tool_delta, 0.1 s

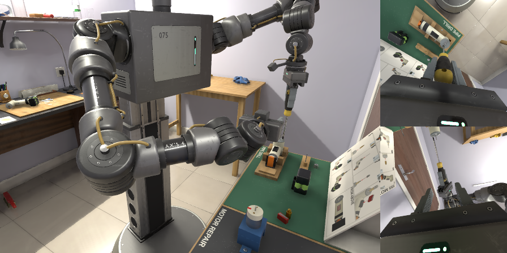R 247 257 665, 55 6 83, -84 0 55, 54. L 373 257 835, 1 100 -1, 13 1 99, 32. Base. Camera 1291, 0 39 92, 100 -1 0

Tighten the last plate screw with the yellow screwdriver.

R500500500 L500501496499500456490 B500500500
